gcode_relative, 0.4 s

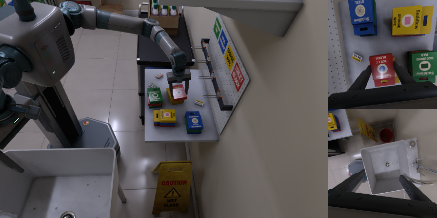R 387 -462 406, 0 0 -100, 0 -100 0, 128. L 709 211 81, 13 5 -99, -89 -44 -14, 78. Base. Camera 803 -638 974, -13 61 -78, 96 28 7

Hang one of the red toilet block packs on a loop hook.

T1 G91 G1 X0.0 Y-0.3 Z-0.1
T2 G91 G1 X29.8 Y-32.8 Z22.5 A18.5 B-11.7 C-24.2 S75.3
